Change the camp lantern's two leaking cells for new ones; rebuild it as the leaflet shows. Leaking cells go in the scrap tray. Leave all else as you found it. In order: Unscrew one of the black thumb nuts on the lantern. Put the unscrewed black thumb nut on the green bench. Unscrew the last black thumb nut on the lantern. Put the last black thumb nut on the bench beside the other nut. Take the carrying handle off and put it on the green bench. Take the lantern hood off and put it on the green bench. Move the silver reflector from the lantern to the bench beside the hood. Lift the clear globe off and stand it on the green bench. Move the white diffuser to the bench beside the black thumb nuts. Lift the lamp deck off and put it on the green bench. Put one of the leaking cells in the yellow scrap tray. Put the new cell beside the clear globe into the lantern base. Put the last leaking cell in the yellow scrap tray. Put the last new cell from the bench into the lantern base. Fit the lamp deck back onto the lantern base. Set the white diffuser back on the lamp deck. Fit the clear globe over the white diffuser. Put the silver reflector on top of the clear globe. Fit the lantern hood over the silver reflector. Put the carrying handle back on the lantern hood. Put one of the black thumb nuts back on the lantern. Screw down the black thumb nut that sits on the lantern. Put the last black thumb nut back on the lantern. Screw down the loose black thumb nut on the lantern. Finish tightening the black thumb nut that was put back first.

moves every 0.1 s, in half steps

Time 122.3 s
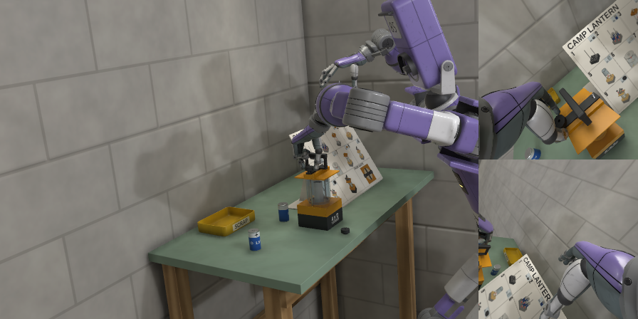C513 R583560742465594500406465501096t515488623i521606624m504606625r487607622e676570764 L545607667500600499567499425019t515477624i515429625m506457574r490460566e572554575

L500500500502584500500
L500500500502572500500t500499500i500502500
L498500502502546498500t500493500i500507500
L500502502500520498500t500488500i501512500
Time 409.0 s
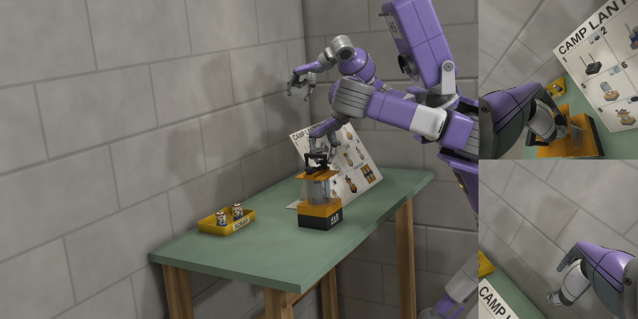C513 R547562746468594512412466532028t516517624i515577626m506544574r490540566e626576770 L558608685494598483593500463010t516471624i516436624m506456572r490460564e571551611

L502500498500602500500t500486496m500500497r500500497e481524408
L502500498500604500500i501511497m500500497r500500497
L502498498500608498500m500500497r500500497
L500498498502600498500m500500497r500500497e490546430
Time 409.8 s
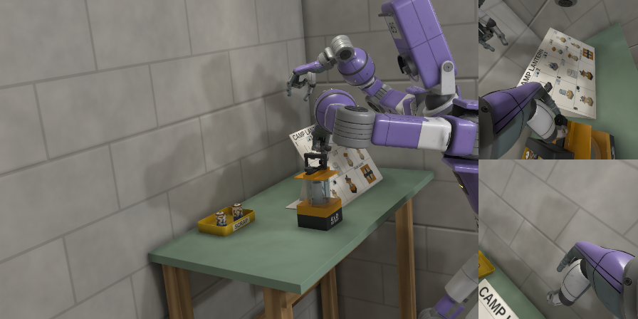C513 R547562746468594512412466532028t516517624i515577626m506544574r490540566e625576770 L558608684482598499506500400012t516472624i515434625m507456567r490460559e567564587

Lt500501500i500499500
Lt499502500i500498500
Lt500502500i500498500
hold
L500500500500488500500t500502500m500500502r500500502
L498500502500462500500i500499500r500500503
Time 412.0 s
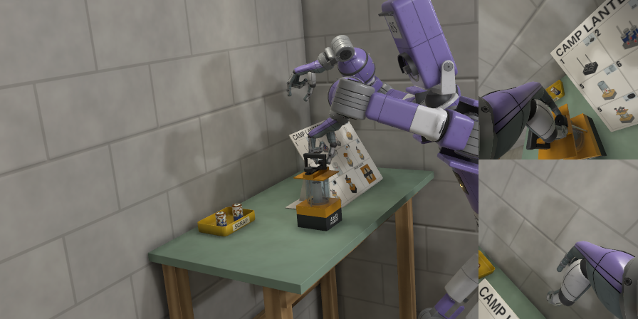C513 R547562746468594512411466532028t516517624i515577626m506544574r490540566e626576770 L557608685492598484589500455011t516472624i516437625m507456571r490460563e570551606

L503500497500604500500t500485496i501511497m500500497r500500497
L503500497500604500500m500500497r500500497e487542416
L501500496500600500500m500500497r500500497
L500500498502586498500i502513496m500500497r500499497
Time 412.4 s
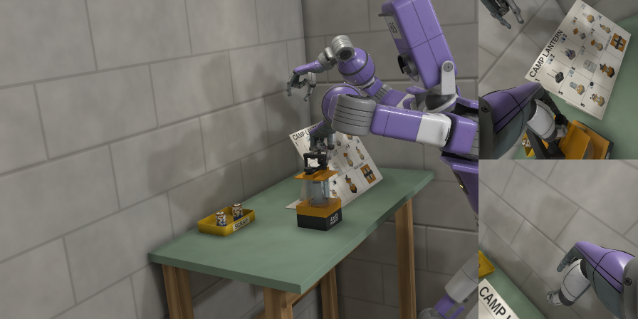C513 R547562746468594512412466531028t516517624i515577626m506544574r490540566e625576770 L558608684483598493534499406010t516471624i515435625m507456568r490460560e568559590

L498500500502562498500t499493498i501507498m500500499r500500499
L498500500502532500500t500499500i500501500m500500502r500500502
Lt500501500i500499500m500500502
Lt499501500i500498500
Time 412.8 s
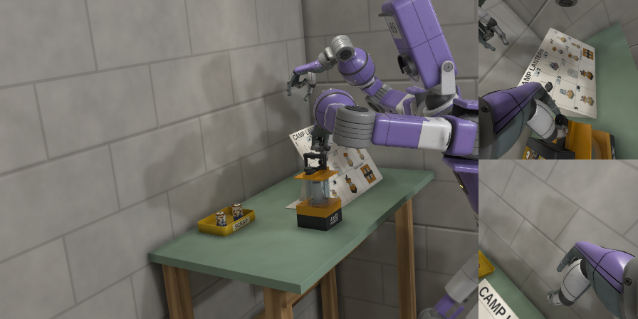C513 R547562746468594512412466532028t516517624i515577626m506544574r490540566e625576770 L557608684482598499506500400012t517472624i515434625m507456568r490459560e567564587

Lt499502500i500498500
Lt499502500i500498500
Lt499503500i500498500
L500500500500488500500t500502500e503484505
L500500502500462500500i500499500m500500502r500501502
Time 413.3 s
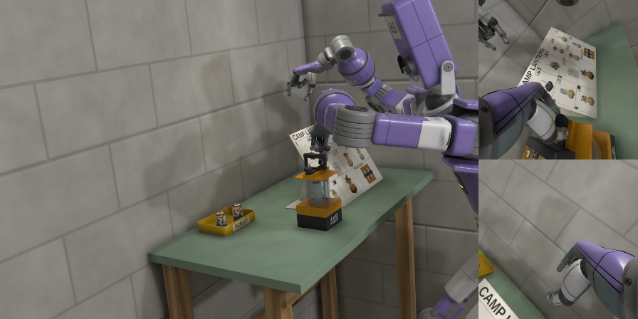C513 R547562746468594512411466532028t516517624i515577626m506544574r490540566e625576770 L557608684482598498510500400017t516476624i515431625m507456568r490459560e567563587

L502500502500436500500t499501500i500499500m500501503r500501504
L500500502500412500500t499501500i500499500m499501504r500500504
L499500504500400500500t499501500i500499500m499500502
L497500503500398502500m500500502r500500502e516456581
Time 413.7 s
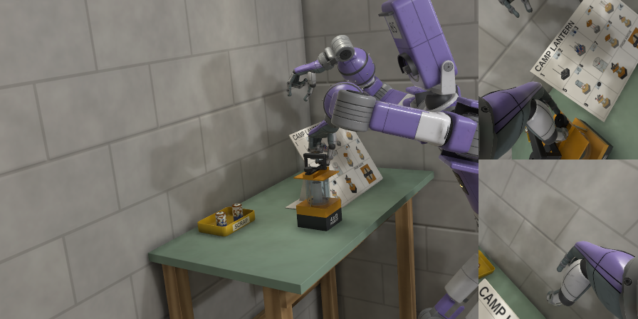C513 R547562746468594512412466532028t516517624i515577626m506544574r490540566e626576770 L557608684487598488564499423018t515476624i515430625m506457572r490460565e569555596

L497500503500396502500m500499502
L498498502500398502500
L498498500500406502500
L498500500500416502500
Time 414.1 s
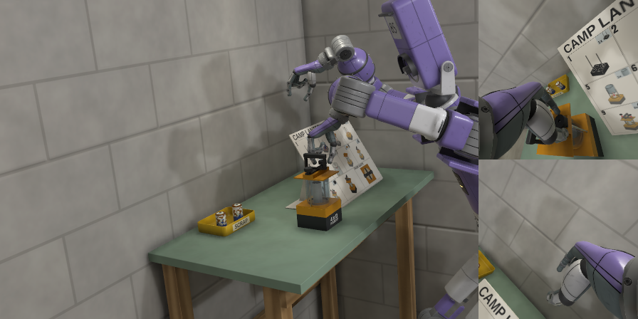C513 R547562746468594512412466532028t516517624i515577626m506544574r490540566e625577770 L557608684497599483599500487019t515477624i515429625m506456574r490460566e572550615

L498502500498438500500t500495500i500504500
L500502498498470500500t500490500i500510500
L500502498500502500500t500489500i501511500
L500502498500530500500t500500499i500500499
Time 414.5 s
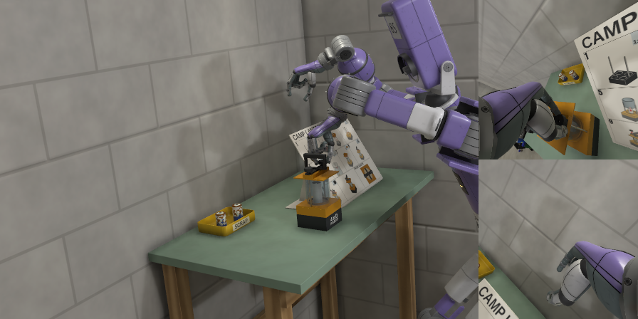C513 R547562746468594512412466532028t516517624i515577626m506544574r490540566e625577770 L557608685502598482599501513011t516472625i515435626m506456574r490460566e574551622

L500502498500548500500t500495498i501504498m500500499r500499499
L500502500500554498500t500489496i501509496m500500497r500500497
L500500500500546498500t500487497i502511497
L500500500500526500500t500486496i502511497m500500497r500500497
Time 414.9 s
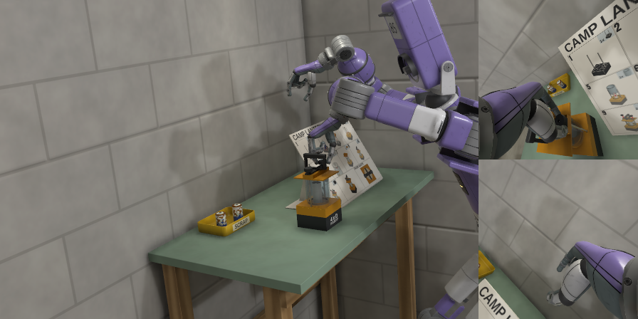C513 R547562746468594512412466532028t516517624i515577626m506544574r490540566e625577770 L557608684496598482598500479011t516472624i516436624m506456572r490460563e572551613

L500500500500510500500m500500497r500500497
Li501511497m500500497r500500497
Lt499491498i500507498m500500497r500500497
Lt498495499i500503499m500500497r500499497
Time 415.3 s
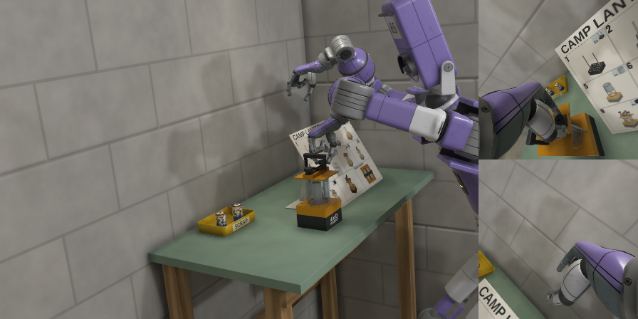C513 R547562746468594512412466532028t516517624i515577626m506544574r490540566e625577770 L557608684495598482597500475010t516471624i515436625m506456568r490460560e571552612

Lm500500497
L500500500502510500500r500499499
L500500500500532500500r500499500
L500500498500550500500e491504455
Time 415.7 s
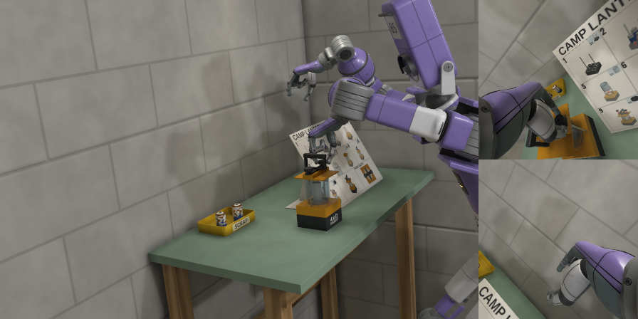C513 R547562746468594512412466532028t516517624i515577626m506544574r490540566e625577770 L557608685494598483595501469011t516472624i515435625m507456565r490459558e571552609

L500500498500554500500i501505499
L500500498500544500500t500492498i501507499r500499499
L500500500500524500500t499491498i501508499m500499499
L500500500500510500500t499489497i501509497m500499498
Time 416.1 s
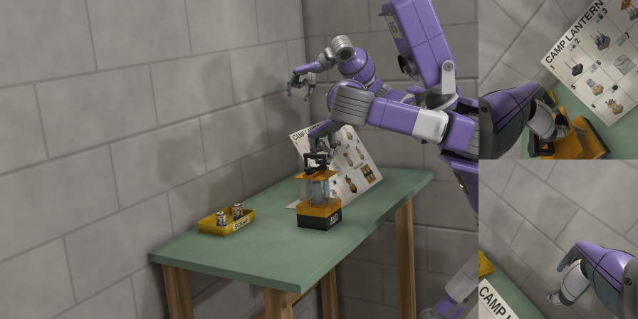C513 R547562746468594512411466532028t516517624i515577626m506544574r490540566e626576770 L557608684488598486579501438011t517472624i515435625m506456565r490457557e569554601

Lt499488497i502511497r500500499
Lt499487496i502512496
hold
hold
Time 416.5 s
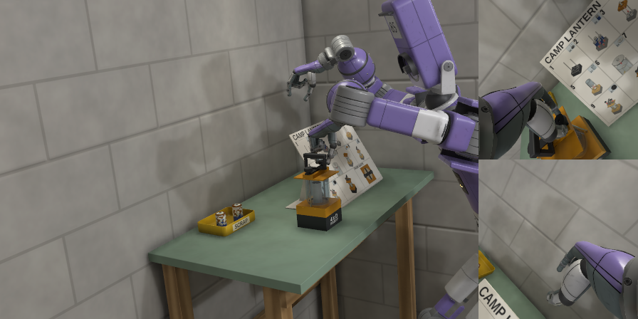C513 R547562746468594512412466532028t516517624i515577626m506544574r490540566e626576770 L557608684488598486578500438011t517471624i516436625m507455563r490457556e569554601

L500500500500524500500
L500500500500546498500
L500500498500552498500t498489497i501509497e495518456
L500500498500550500500t499488497i502510497
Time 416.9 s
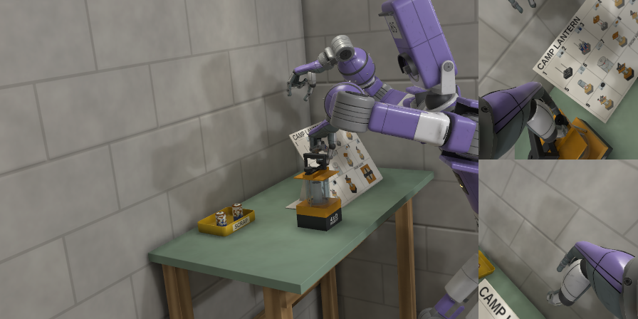C513 R547562745468594512412466532028t516517624i515577626m506544574r490540566e626576770 L557608684486598489559500419011t516471624i515436625m507455563r490457556e568557595

L500500500500532500500t499487497i502512497
L500500500500514500500
hold
hold
